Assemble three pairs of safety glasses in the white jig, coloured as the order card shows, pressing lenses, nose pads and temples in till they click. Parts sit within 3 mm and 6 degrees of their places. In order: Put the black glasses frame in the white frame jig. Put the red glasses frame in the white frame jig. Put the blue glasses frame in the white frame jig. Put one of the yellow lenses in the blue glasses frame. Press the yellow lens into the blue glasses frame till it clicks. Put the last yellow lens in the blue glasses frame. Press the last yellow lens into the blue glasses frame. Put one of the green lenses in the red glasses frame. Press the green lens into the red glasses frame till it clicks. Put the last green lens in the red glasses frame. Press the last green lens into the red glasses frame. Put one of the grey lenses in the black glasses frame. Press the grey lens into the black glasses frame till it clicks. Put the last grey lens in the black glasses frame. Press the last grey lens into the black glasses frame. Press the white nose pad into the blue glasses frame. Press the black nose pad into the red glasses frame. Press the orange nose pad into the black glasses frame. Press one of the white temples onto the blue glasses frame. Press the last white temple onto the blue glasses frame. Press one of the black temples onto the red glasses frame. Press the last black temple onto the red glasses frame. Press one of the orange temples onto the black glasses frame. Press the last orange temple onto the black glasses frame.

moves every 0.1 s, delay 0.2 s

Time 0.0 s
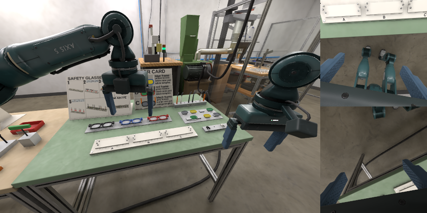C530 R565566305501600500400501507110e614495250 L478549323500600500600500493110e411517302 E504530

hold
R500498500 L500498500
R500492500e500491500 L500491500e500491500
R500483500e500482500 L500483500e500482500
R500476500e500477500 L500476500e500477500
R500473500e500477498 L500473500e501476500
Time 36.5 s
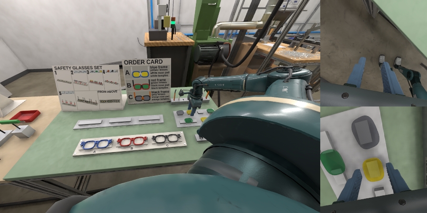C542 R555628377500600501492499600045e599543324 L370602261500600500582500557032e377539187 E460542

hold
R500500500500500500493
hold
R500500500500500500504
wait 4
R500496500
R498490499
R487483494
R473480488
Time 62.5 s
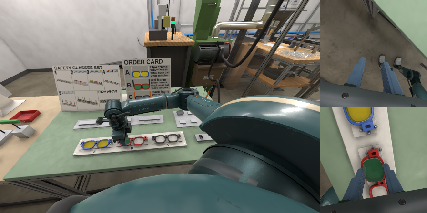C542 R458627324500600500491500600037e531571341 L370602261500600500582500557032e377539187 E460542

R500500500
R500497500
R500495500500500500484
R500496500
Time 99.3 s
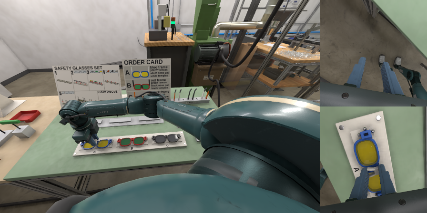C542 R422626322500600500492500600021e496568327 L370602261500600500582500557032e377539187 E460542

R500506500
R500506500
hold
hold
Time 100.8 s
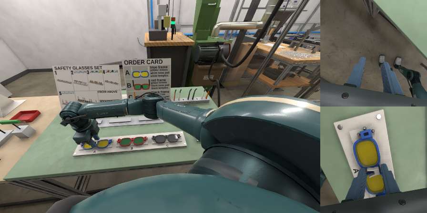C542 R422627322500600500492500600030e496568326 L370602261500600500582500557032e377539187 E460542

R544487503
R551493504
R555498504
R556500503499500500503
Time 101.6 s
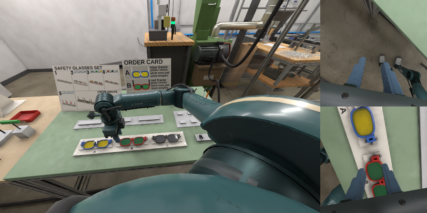C542 R455619324499600500492500600033e528568341 L370602261500600500582500557032e377539187 E460542

R555501503
R555502503
R555502503
R555501504
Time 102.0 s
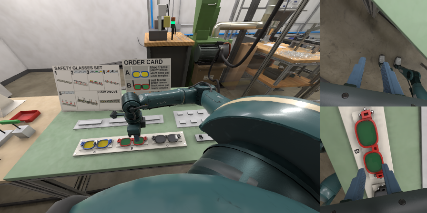C542 R478619325499600501492499600033e551567343 L370602261500600500582500557032e377539187 E460542

R553501504
R554501504
R553501503
R554501503
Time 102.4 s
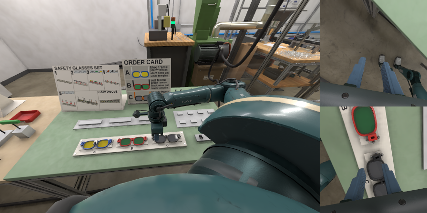C542 R501619327500600500491500600033e575560338 L370602261500600500582500557032e377539187 E460542

R553501503
R553501503500499500500
R554502504
R553502504
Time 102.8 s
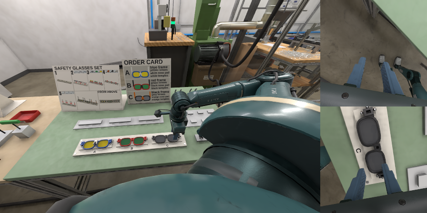C542 R524619328500600500491500600033e596546326 L370602261500600500582500557032e377539187 E460542

R552503504e521463460
R550505504e515469464
R540508503
R528509502
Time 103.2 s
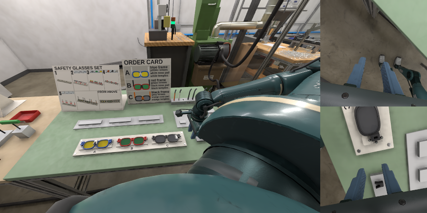C542 R546620329500600500490500600033e608528309 L370602261500600500582500557032e377539187 E460542

R514507501
hold
hold
hold
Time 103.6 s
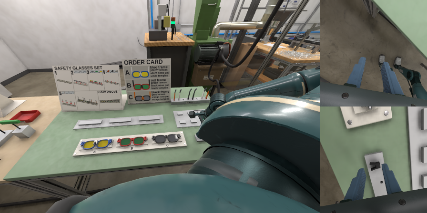C542 R559623330500600500490500599033e611522302 L370602261500600500582500557032e377539187 E460542

R499507501500502500500
R498514502500503500500
R499514502
R500510501
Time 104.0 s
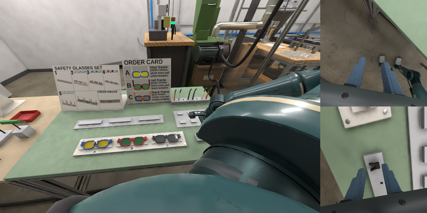C542 R559625330500600500492500600033e610522303 L370602261500600500582500557032e377539187 E460542

R500506500
R500503500
hold
hold
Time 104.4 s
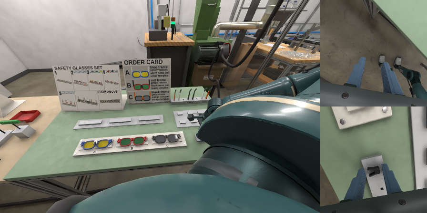C542 R559629330500600500492500600033e610525306 L370602261500600500582500557032e377539187 E460542

R500500500500500500481
hold
hold
hold
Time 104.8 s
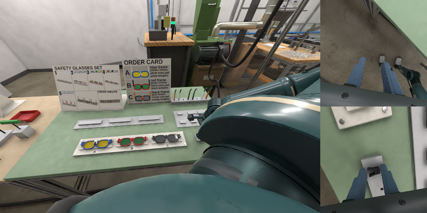C542 R559629330500600500492500600023e610525306 L370602261500600500582500557032e377539187 E460542

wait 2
R500494500500500500490
R497488499
R486482499
R472479498
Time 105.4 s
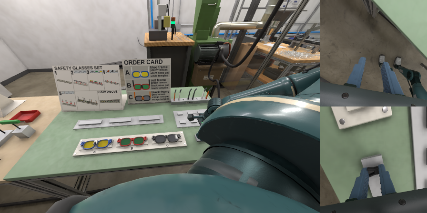C542 R559628330500600500492500600021e610524305 L370602261500600500582500557032e377539187 E460542

R459483497
R452490497
R448496497
R446498497500499500500
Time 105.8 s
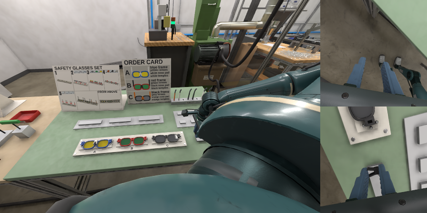C542 R548621330500600500493500600021e609527309 L370602261500600500582500557032e377539187 E460542

R446499496
R447499497
R446499497
R446499497e450532530
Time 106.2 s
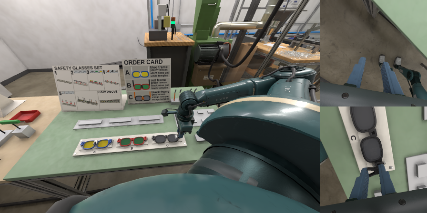C542 R526620329500600500492500600021e597545325 L370602261500600500582500557032e377539187 E460542

R446500496e446528526
R447500497
R447500497
R445500497
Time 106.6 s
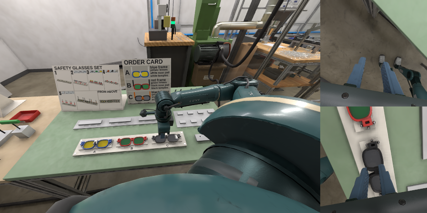C542 R503619328500600500492500600021e576559338 L370602261500600500582500557032e377539187 E460542

R447502496500499501500
R449504497
R459507498
R472508498
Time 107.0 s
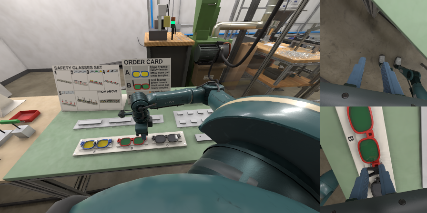C542 R480620326500600500492500600021e553567343 L370602261500600500582500557032e377539187 E460542

R486506499
hold
hold
hold
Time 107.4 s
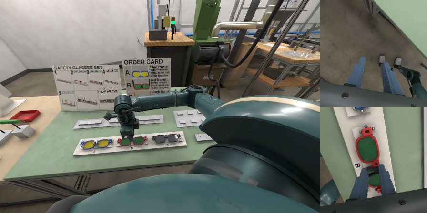C542 R467623326500600500492500600021e540570342 L370602261500600500582500557032e377539187 E460542

R499504500
R498507500
R499507500
R499504500
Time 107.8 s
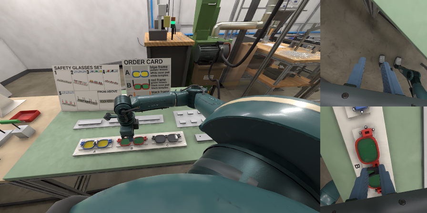C542 R467623326499600500492500600021e540570342 L370602261500600500582500557032e377539187 E460542

R500503500
R500503500
R500504500
R500504500
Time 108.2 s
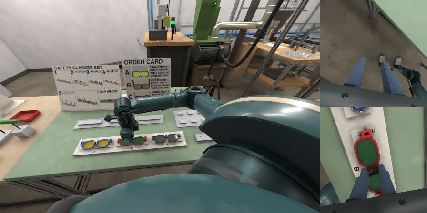C542 R467625326499600500492500600021e540571342 L370602261500600500582500557032e377539187 E460542

R500504499
hold
R500503500
hold
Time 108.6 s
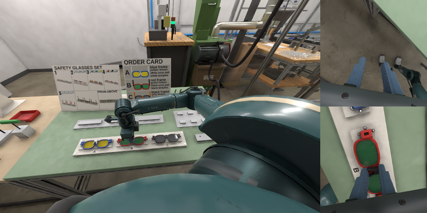C542 R467627326499600500491500600021e540572342 L370602261500600500582500557032e377539187 E460542

hold
R500502500
R500501500500501500514
R500501500500501500509
R500501500500500500500
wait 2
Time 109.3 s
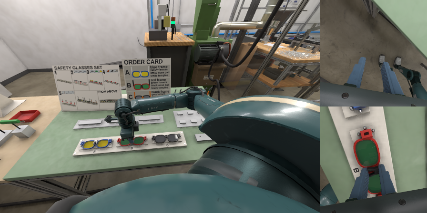C542 R467627326499600500492500600021e540572342 L370602261500600500582500557032e377539187 E460542

hold
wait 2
R500493500
R503485500
R516481501
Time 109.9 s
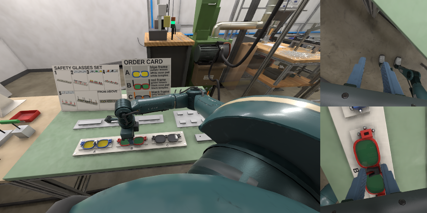C542 R467627326499600500492500600030e540572341 L370602261500600500582500557032e377539187 E460542

R531482502
R545488503
R553493504
R556498504
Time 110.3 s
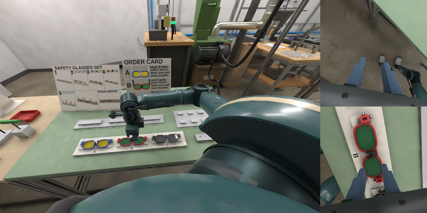C542 R475619326499600500492500600030e546568343 L370602261500600500582500557032e377539187 E460542

R556500503500499499503
R555501504
R555501504
R554501503
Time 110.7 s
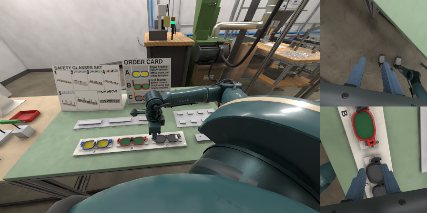C542 R499618327499600500491500600033e570562340 L370602261500600500582500557032e377539187 E460542

R554501503
R555501504
R556501504
R554501504
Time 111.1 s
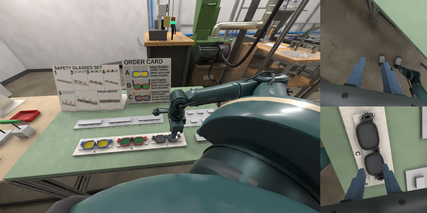C542 R522618329500600500491500600033e592549329 L370602261500600500582500557032e377539187 E460542

R554501504
R555502505e521460458
R555501505e515465459
R555501505e510469462
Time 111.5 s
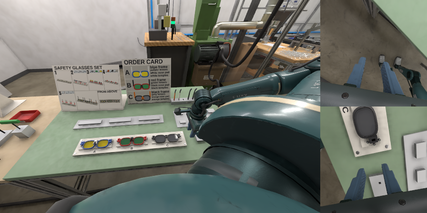C542 R545619330500600500491500600033e607530312 L370602261500600500582500557032e377539187 E460542

R555501504500500500500e506473465
R555502505e504478469
R555502505
R555503505
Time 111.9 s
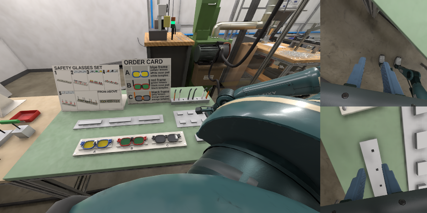C542 R569619332500600500491500600033e612517296 L370602261500600500582500557032e377539187 E460542

R552505504
R541508504
R529510503
R514507501501499499500
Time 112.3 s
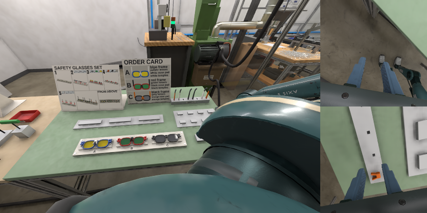C542 R591620333500600499491501600033e612511287 L370602261500600500582500557032e377539187 E460542

hold
R500500500
R500500500
R500501500500501500500
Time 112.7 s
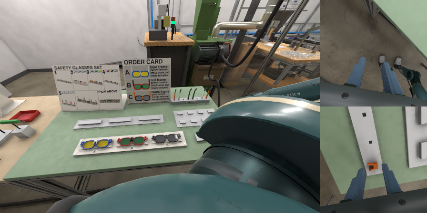C542 R596622333500600500490500599033e613512286 L370602261500600500582500557032e377539187 E460542

R500507499500502500500
R501514498500503500500
R501514499
R500510500e502508504
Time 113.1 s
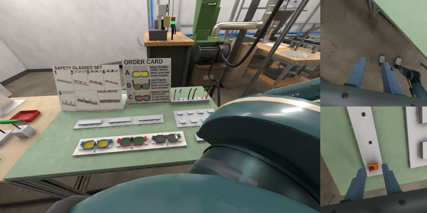C542 R596623333500600500491500600033e613512287 L370602261500600500582500557032e377539187 E460542

R500506500e502506502
R500503500
R500502500
hold
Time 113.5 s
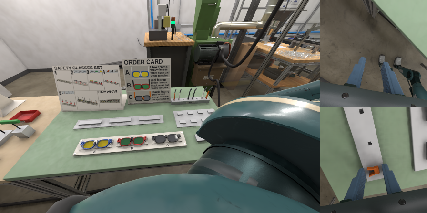C542 R597629333500600500493500600033e613515289 L370602261500600500582500557032e377539187 E460542

R500500500
R500500500500500500481
hold
hold
hold
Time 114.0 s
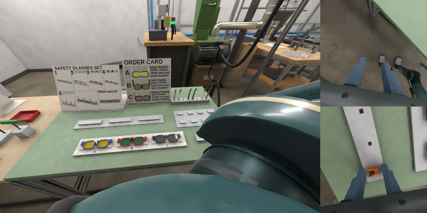C542 R597629333500600500493500600028e613515290 L370602261500600500582500557032e377539187 E460542

hold
hold
R500494500
R498487500500500500490
R485481499
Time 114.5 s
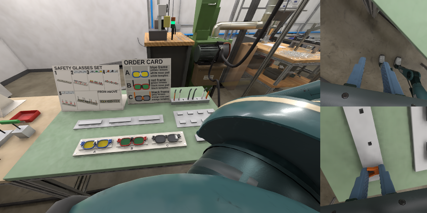C542 R597629333500600500493500600021e613515290 L370602261500600500582500557032e377539187 E460542

R470479498
R456483497499500500500
R449490496
R444496496499499501500e499513521
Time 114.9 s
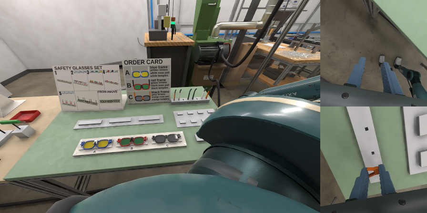C542 R588621333501600500493500600021e612512287 L370602261500600500582500557032e377539187 E460542

R444498496e499520525
R443499497e496525531
R443499497500500500500e493530536
R444499496
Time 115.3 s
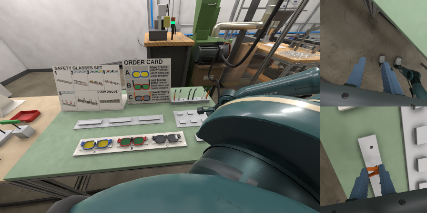C542 R565619332500600500492500600021e612516295 L370602261500600500582500557032e377539187 E460542

R444499497
R445500497
R445501497500499500500
R444502497
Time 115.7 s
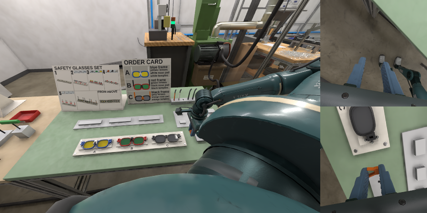C542 R541619331500600500492500600021e607530311 L370602261500600500582500557032e377539187 E460542

R446503497
R457506498
R470509498
R485507499
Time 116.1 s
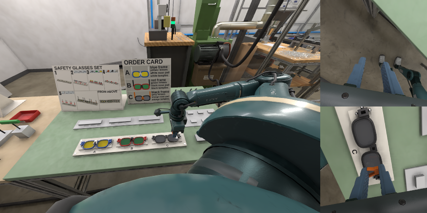C542 R518620330500600500492500600021e594549328 L370602261500600500582500557032e377539187 E460542

hold
R500500500
hold
hold
R498503500
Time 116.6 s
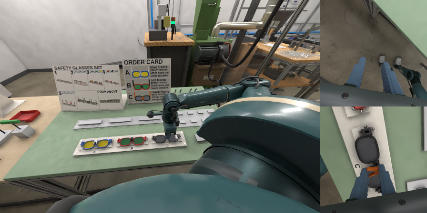C542 R512623329500600500492500600021e586556333 L370602261500600500582500557032e377539187 E460542

R497506500
R498506500
R499504500
R500504500
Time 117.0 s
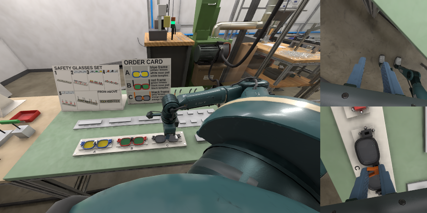C542 R512624330500600500492500600021e586556333 L370602261500600500582500557032e377539187 E460542

R500504500
R500504500
R500504500
R500505500
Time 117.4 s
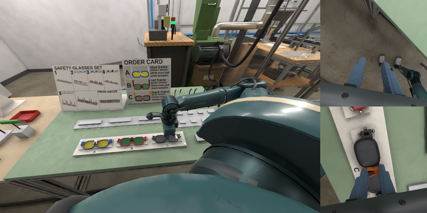C542 R512626330500600500492500600021e585557333 L370602261500600500582500557032e377539187 E460542

R500506500
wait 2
R501499500
R501492500
R500491500
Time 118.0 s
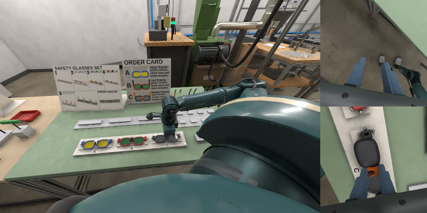C542 R512626330500600501492499600021e585557333 L370602261500600501582500557032e377539187 E460542

hold
R500499500
hold
hold
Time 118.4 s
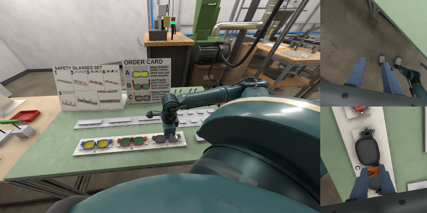C542 R512623330500600500492500600021e585556333 L370602261500600500582500557032e377539187 E460542

hold
R500502500
R500504500
R500505499
R500504499
R500503500
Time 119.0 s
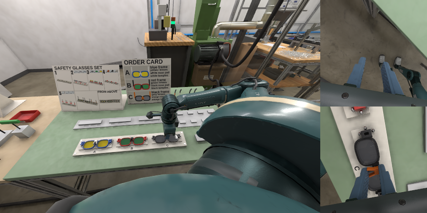C542 R512624330500600500492500600021e585557333 L370602261500600500582500557032e377539187 E460542

R500503500
R500504500
R500504500
R500505500
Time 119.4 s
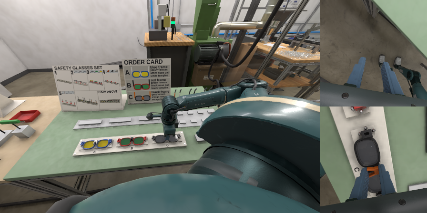C542 R512626329500600500492500600021e585557333 L370602261500600500582500557032e377539187 E460542

R500506500
hold
hold
hold
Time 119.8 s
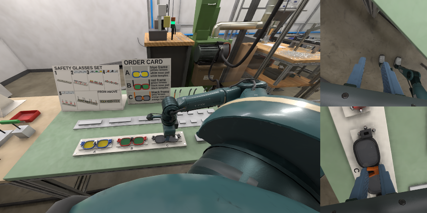C542 R512627329500600500492500600021e585558333 L370602261500600500582500557032e377539187 E460542

hold
R499501500499500500514
R499501500499500500509
hold
hold
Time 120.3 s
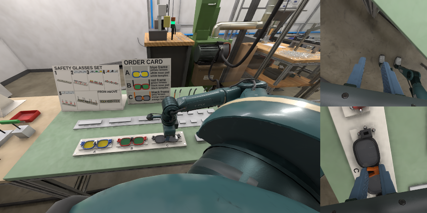C542 R512627329500600500492500600026e585558333 L370602261500600500582500557032e377539187 E460542

hold
hold
R501492500
R502484502
R506477512500503500500
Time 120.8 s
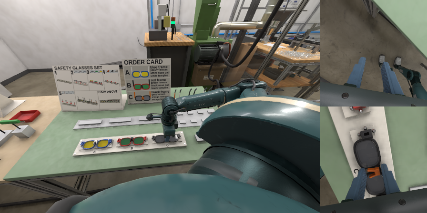C542 R512627329500600500492500600030e585558333 L370602261500600500582500557032e377539187 E460542

R509475522500506500500
R512477527500511500500
R512483527500516500500
R511487526500519500500
